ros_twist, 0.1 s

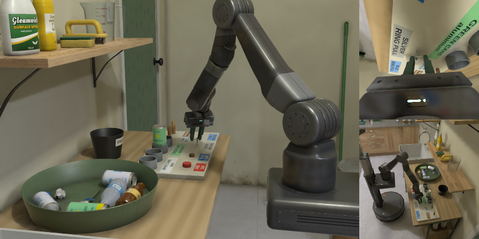R 462 -476 56, 20 -37 -91, 87 49 -1, 23. Base. Camera 189 1131 538, 20 -95 -24, -98 -21 -1

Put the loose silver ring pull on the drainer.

twist: {linear: {x: 0.004, y: 0.001, z: -0.049}, angular: {x: 0.00, y: 0.00, z: 0.00}}
gripper: {position: 0.020}
cmd_vel: {linear: {x: 0.000, y: 0.000}, angular: {z: 0.00}}
